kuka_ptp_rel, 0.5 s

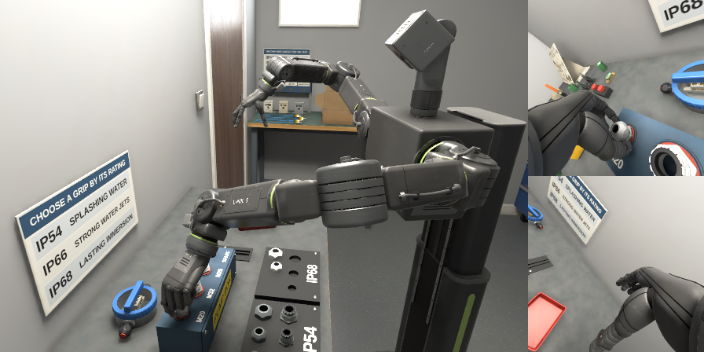R joints 4 109 14 120 95 -65 36, 447 -353 314, 0 0 -100, 100 0 0, 81, tips 13 -10 103, 18 89 104, 3 90 105, -11 90 102, -24 88 86. L joints 101 31 -121 83 65 -74 108, 626 229 91, 0 0 -100, -67 -74 0, 19, tips 13 -17 104, 13 -62 105, 6 -37 62, -8 -34 56, -18 -33 50. Torso joints 753. Base. Camera 522 782 590, -10 -92 -38, -99 10 1

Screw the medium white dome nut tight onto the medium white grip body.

R: PTP_REL {A1 -0.10, A2 -0.02, A3 -0.01, A4 -0.13, A5 0.01, A6 0.06, A7 -0.11}
L: PTP_REL {A1 0.55, A2 6.45, A3 0.30, A4 5.19, A5 -4.43, A6 12.49, A7 -17.57}
L: GRIP(19.0)
